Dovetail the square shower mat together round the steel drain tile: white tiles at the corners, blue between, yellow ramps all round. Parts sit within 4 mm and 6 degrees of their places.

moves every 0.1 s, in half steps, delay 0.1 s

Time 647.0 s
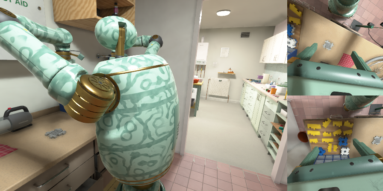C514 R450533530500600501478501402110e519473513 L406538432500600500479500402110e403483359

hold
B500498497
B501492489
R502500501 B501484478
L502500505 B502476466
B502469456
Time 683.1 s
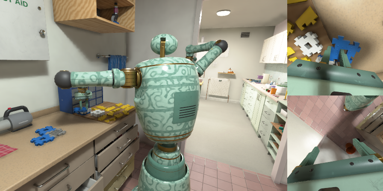C514 R602533597501600500414501449110e637474535 L395594504500600500418500443026e405529430

L483498437500462500500
L483500437500464500500
L483502437500464500500
L483504437498462499500
L481510436498462499500
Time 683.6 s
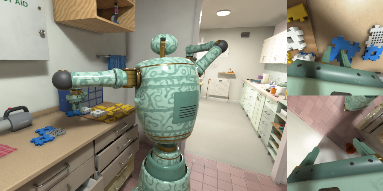C514 R602533597501600500414501449110e637474535 L390595487500600501443500418026e412528416

L480524434500466500500
L482538434500472500500
L488542455500482500500
L495540478e503510495
L498526495e500508500
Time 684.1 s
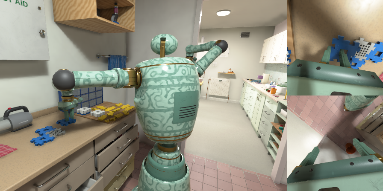C514 R602533597501600500414501449110e637473535 L385603472500600500465500406026e417527409

L500510500
L501504498
L500500500
L500500500
hold
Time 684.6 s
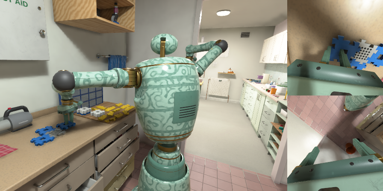C514 R602533597501600500414501449110e637473535 L385606471500600500465500406026e416528410

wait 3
L503504503499504502500
L506508505498508504500
L505508504
L502506501
hold
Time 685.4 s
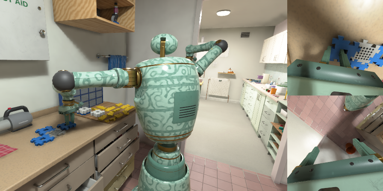C514 R602533597501600500414501449110e637473535 L386608472498600499461499408026e416528410

L501502498
L500504500
L500506500
hold
L501502498
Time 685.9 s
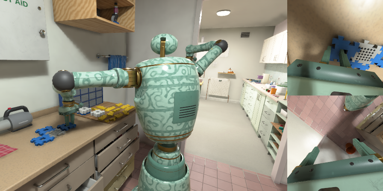C514 R602533597501600500414501449110e637473535 L386609472498600499462498408026e415528411

hold
L500502500
hold
hold
L500504500
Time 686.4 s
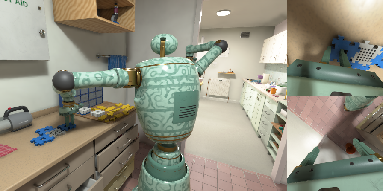C514 R602533597501600500414501449110e637473535 L386610472499600499462499408026e415528411

L500508500
L500508500
L500506500500500500511
hold
hold
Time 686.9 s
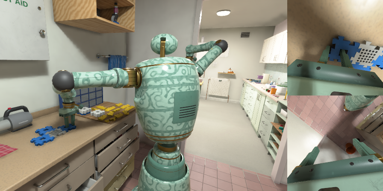C514 R602533597501600500414501449110e637473535 L386612472498600499461499408037e415528412

hold
hold
L500490500
L500480500
L501482498
L501490498
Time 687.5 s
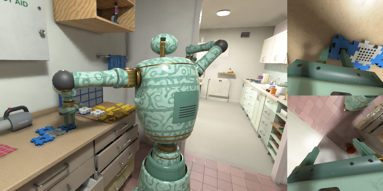C514 R602533597501600500414501449110e637473535 L386609472498600499461499408037e416528411

L500494500
hold
hold
hold
L500482504
L501464512500498500500
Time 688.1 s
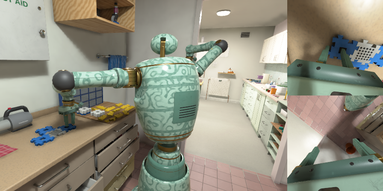C514 R602533597501600500414501449110e637473535 L386608472498600499461499408037e416527410

L501450531500496500500
L499448555500496500500
L497458578501496498500
L497474593501494498500
L498488600
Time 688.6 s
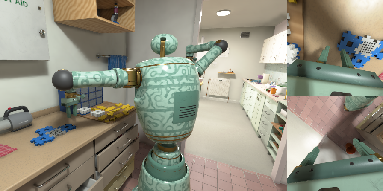C514 R602533597501600500414501449110e637473535 L386596486499600500465500406037e409528421

L500496601500496500500
L498498600500494500500
L498500600500494500500e474502596
L498502596500496500500
L498502587502496501500
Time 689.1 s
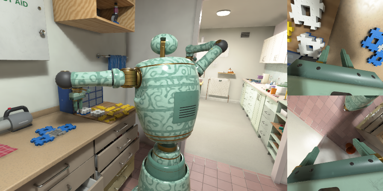C514 R602533597501600500414501449110e637473535 L385595514500600499469499405037e401530446

L498508561
L499510537
L500510515
L500508504
hold
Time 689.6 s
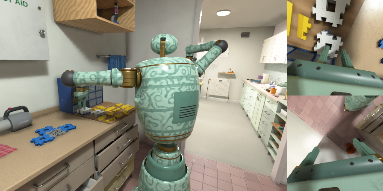C514 R602533597501600500414501449110e637473535 L385598526500600500471500404037e400532455

L501502498
hold
hold
hold
L496504498
L495508497
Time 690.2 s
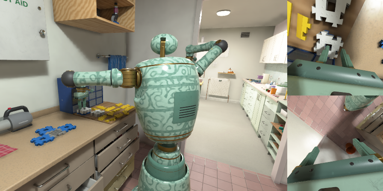C514 R602533597501600500414501449110e637473535 L385598526500600500471500404037e400532455

L496512498
L498512499
L500514500
L500514500
L500512500
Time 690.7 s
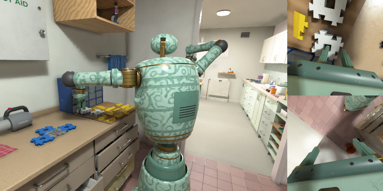C514 R602533597501600500414501449110e637473535 L384602526500600500471500404037e401533456

L500508500
L501504498
hold
hold
L500500500500500500476
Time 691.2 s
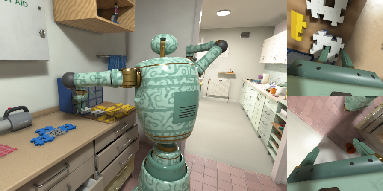C514 R602533597501600500414501449110e637473535 L384604525500600500471500404037e401534456

hold
hold
hold
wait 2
L498484490
L492470479
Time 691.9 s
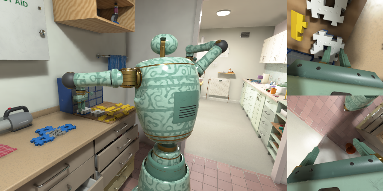C514 R602533597501600500414501449110e637473535 L384603525500600500471500404026e401533455

L482468452
L474474427
L468482411500502500500
L465490405
L465498403
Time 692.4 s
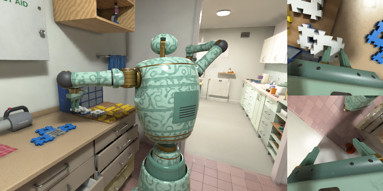C514 R602533597501600500414501449110e637473535 L377597506500600500470500405026e403531438

L465500403
L465498403500502500500
L464498402
L464500402500502500500
L465500403
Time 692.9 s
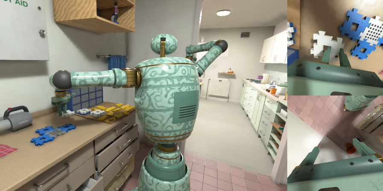C514 R602533597501600500414501449110e637473535 L367597480500600501468500405026e409528421

L465498403
L465498403500502500500
L465500403e520500465
L464500402
L465502405
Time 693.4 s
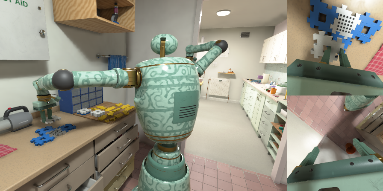C514 R602533597501600500414501449110e637474535 L357597453500600501467501406026e415527411

L466506405
L468516411500502500500
L472526421
L481532450
L491532476
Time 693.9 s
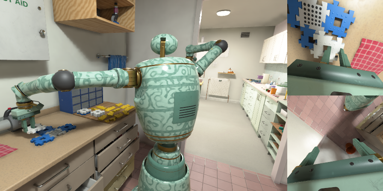C514 R602533597501600500414501449110e637474535 L350603432501600501466501406026e416527410

L496522494
L500512500
L502504501
hold
hold
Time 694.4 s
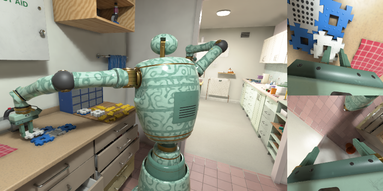C514 R602533597501600500414501449110e637474535 L349606431500600500466500406026e415528411

L500500500
hold
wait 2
L499504497497508501500
L497508497497512501500
L496508498500508500500
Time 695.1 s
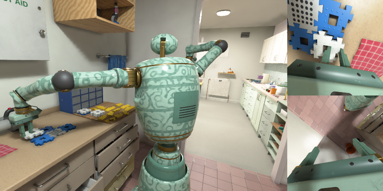C514 R602533597501600500414501449110e637474535 L349607431500600499463499407026e415528412

L498506499500504500500
hold
L502502501
L502504501
L500506500
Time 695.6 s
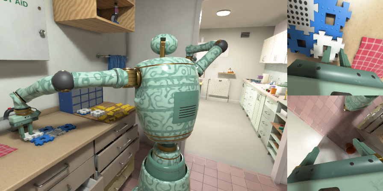C514 R602533597501600500414501449110e637473535 L349609431500600499460499408026e414528413

hold
L501504498
hold
hold
hold
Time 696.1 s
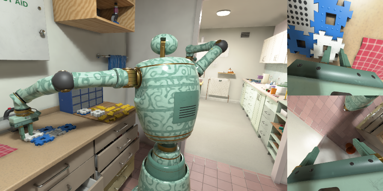C514 R602533597501600500414501449110e637474535 L349609431500600500461500408026e414528413

L500504500
L500506500497500501500
hold
L501506498
hold
hold
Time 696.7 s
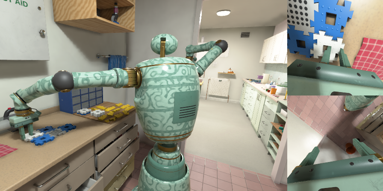C514 R602533597501600500414501449110e637474535 L349610431500600499461499408026e414529413

L499508497
L499512497
L499512497
hold
hold
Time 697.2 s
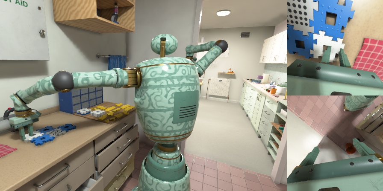C514 R602533597501600500414501449110e637474535 L349611431501600499461499408026e413529414

hold
L501508498
L501512498
L501512498
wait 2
L501506498501500498511
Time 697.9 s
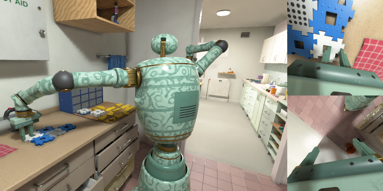C514 R602533597501600500414501449110e637473535 L349611431499600498461498408026e414529414

L501502498503500499500
L500490500
L500478500
L501480498
L501488498
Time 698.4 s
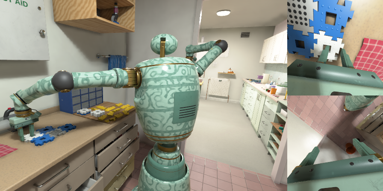C514 R602533597501600500414501449110e637473535 L349609431500600499461499408037e414528412

L500496500
hold
hold
hold
L503480503500502500500
L509462513500506500500e510500483
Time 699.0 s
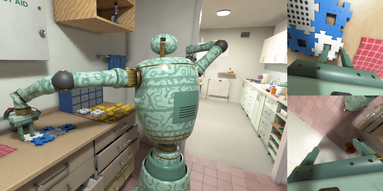C514 R602533597501600500414501449110e637474535 L349608431500600499461499408037e415528412

L522456534500516500500
L531460556500524500500
L537472568498532499500
L538484570500536500500
L540494571500536500500
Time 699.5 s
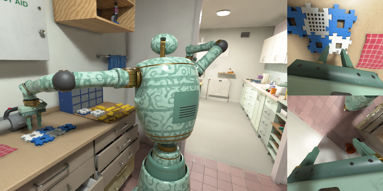C514 R602533597501600500414501449110e637473535 L356598444499600499443499418037e418527408

L540498571501536498500
L540498571501536498500
L538500570501536498500
L538500570500536500500
L539500573500538500500
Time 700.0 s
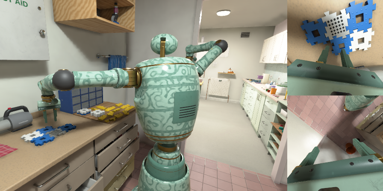C514 R602533597501600500414501449110e637473535 L366598463499600499419499442037e415527412

L538498570501536498500
L538498570501536498500
L538500570501536498500
L538500570500536500500
L537500572500536500500
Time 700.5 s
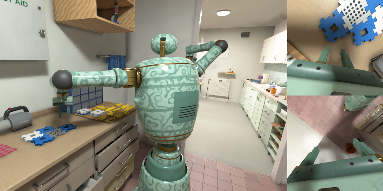C514 R602533597501600500414501449110e637473535 L377598482500600499404499473037e409528421

L537498572501536498500
L537498572501536498500
L537500572500536500500
L535500571502536501500e480500557
L536498574503536499500
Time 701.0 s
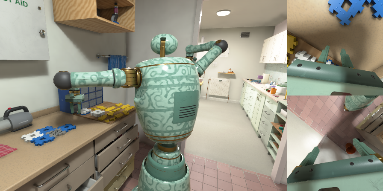C514 R602533597501600500414501449110e637473535 L387598502500600499400500507037e404530434

L536496580500532500500
L537500583500528500500
L526500587500516500500
L512500580500506500500
L493506554
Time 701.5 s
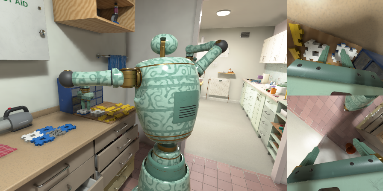C514 R602533597501600500414501449110e637473535 L395598525500600499405500530037e400531455

L480514524
L484514506
L496508500
L500504500
hold
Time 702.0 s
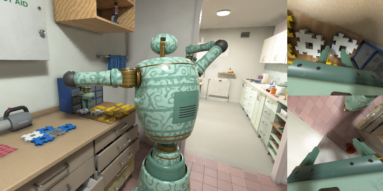C514 R602533597501600500414501449110e637473535 L393601530500600499405500530037e401533459

hold
L501500498
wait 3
L497504497501504498500
L497508497503508499500
L498510499502506501500
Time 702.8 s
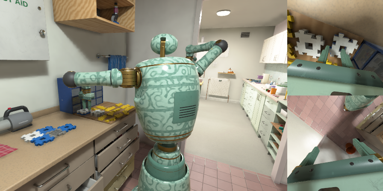C514 R602533597501600500414501449110e637473535 L392602530500600500405500532037e401533458

L500512500
L500514500
L501514498
L501512498
L500510500
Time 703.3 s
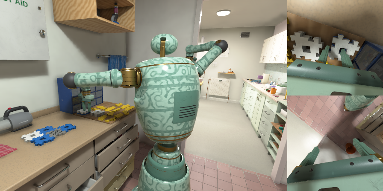C514 R602533597501600500414501449110e637473535 L392606529500600500406500534037e401535458

hold
hold
L501498498500500500476
hold
hold
L500500500
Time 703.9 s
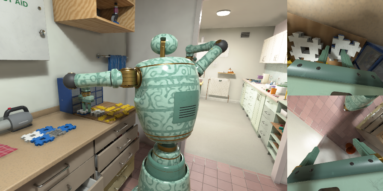C514 R602533597501600500414501449110e637473535 L392607530500600500406500534037e401535459

hold
hold
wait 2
L499482493500496500500
L496464485500490500500
L494462475500478500500
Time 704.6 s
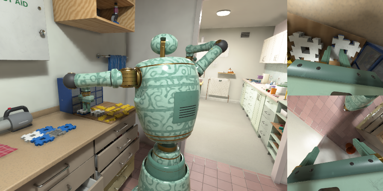C514 R602533597501600500414501449110e637473535 L392604529500600500405500532026e401534457

L489470466500468500500
L487478461500464500500
L488484459500462500500
L490490460500462500500
L488494459500464500500
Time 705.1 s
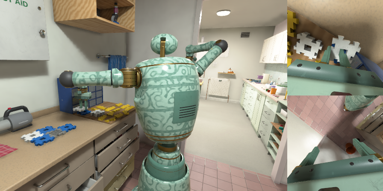C514 R602533597501600500414501449110e637473535 L389598519499600500400499501026e401531447

L486496458500464500500
L486496458500464500500
L488496459500464500500
L488498459500464500500
L488500459498464499500
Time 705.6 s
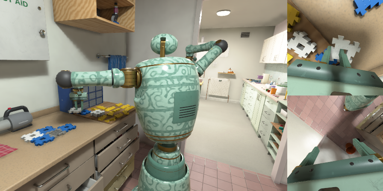C514 R602533597501600500414501449110e637473535 L385597508499600501405500467026e403530437

L489500457498464499500
L486498458500464500500
L486498458500462500500
L486498458500464500500
L488498459500464500500
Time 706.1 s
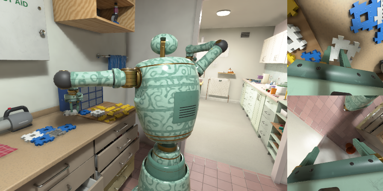C514 R602533597501600500414501449110e637473535 L382597497500600500422500437026e406529428

L486500458500464500500
L485500460500464500500
L483500459500464500500
L483498459500464500500
L480498458500464500500
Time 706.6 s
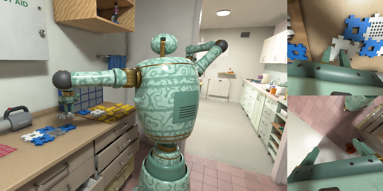C514 R602533597501600500414501449110e637473535 L377597486500600500448500415026e409528421

L474500457500468500500
L459514470500480500500
L450526488500492500500
L465536499
L487536500499500502500
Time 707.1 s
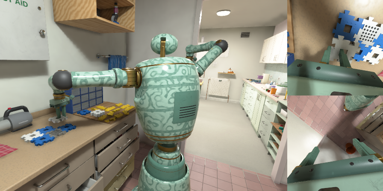C514 R602533597501600500414501449110e637473535 L368601479501600501466501406026e409529422

L498526499
L500512500
hold
L502502501
hold
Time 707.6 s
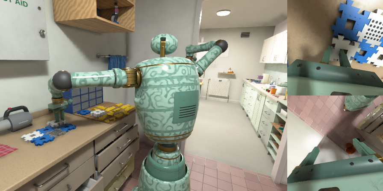C514 R602533597501600500414501449110e637473535 L367606479500600500466500406026e408529423

hold
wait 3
L503504499498504499500
L504510500498510499500
L504510500
L502506501
